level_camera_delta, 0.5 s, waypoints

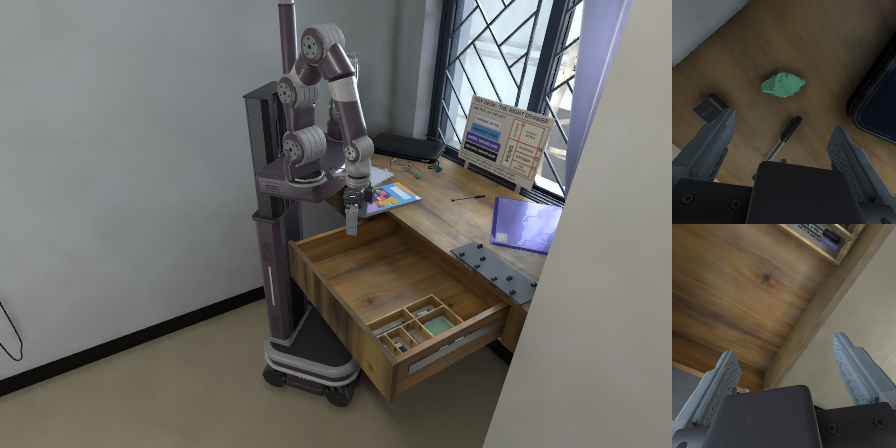R 58 631 1007, 1 100 -1, -33 0 -94, 94. L 60 731 2012, 0 100 -1, 97 0 -24, 94. Base. Camera 1696, 0 54 84, 100 1 0

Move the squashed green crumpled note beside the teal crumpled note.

R500500501500500500500 L499542522500471500492 B500500500
